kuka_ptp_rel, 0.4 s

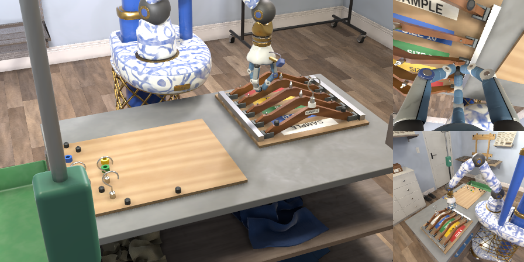R joints -32 27 4 112 -3 41 143, 403 247 130, -1 -1 -100, -25 -97 1, 11, tips 0 -14 146, 11 6 146, -12 7 146. Torso joints 480. Base. Camera 1868 -476 921, -82 28 -51, 33 94 -2

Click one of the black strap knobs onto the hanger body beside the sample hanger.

PTP_REL {A1 -7.60, A2 6.99, A3 1.41, A4 -15.64, A5 -0.64, A6 8.46, A7 3.50}
GRIP(0.0)
